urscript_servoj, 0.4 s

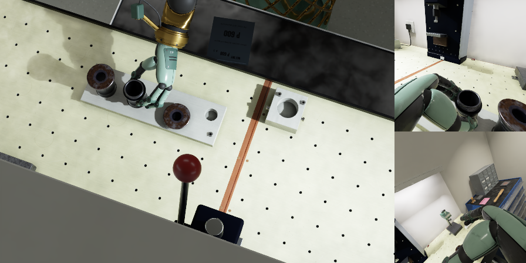R joints 158 18 78 114 83 46 -14, 338 112 440, 23 90 -36, 96 -28 -9, 81, tips 13 -10 103, 18 89 104, 3 90 105. L joints 103 3 -13 83 43 36 58, 537 351 49, 77 -1 -64, -1 -100 1, 33, tips 13 -14 104, 18 -59 105, 3 -59 105. Torso joints 773. Camera 573 786 1182, -9 -27 -96, -91 42 -3
servoj([2.7642, 0.3081, 1.3645, 1.9881, 1.4413, 0.7949, -0.2426]) # right
rq_move(0) # right
set_thumb([0.013, -0.010, 0.103]) # right
set_index([0.018, 0.089, 0.104]) # right
set_middle([0.003, 0.090, 0.105]) # right
servoj([1.7986, 0.0589, -0.2326, 1.4458, 0.7554, 0.6259, 1.0193]) # left
rq_move(151) # left
set_thumb([0.013, -0.014, 0.104]) # left
set_index([0.018, -0.059, 0.105]) # left
set_middle([0.003, -0.059, 0.105]) # left
set_torso([0.773])

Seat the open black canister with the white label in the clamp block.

servoj([2.7664, 0.3112, 1.3654, 1.9921, 1.4416, 0.7958, -0.2410]) # right
servoj([1.9265, 0.0495, -0.2448, 1.5571, 0.7559, 0.6108, 1.0033]) # left
rq_move(198) # left
set_thumb([0.014, -0.033, 0.100]) # left
set_index([0.018, -0.046, 0.101]) # left
set_middle([0.003, -0.052, 0.103]) # left
